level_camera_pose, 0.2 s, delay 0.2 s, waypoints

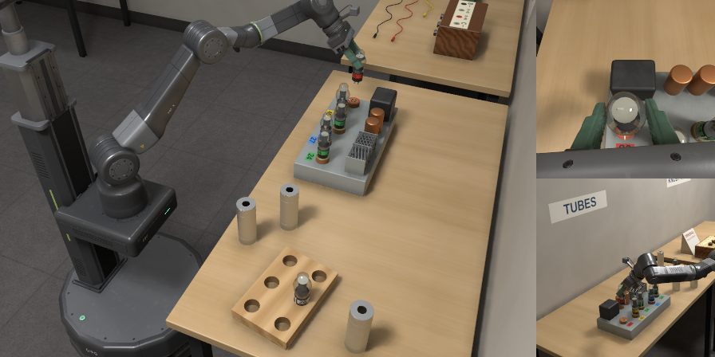R 284 798 1462, 63 75 -21, -31 -1 -95, 44. Base. Camera 1029, 0 66 75, 100 1 0
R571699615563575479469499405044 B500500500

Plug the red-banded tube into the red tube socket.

R571708618563576482473500404034
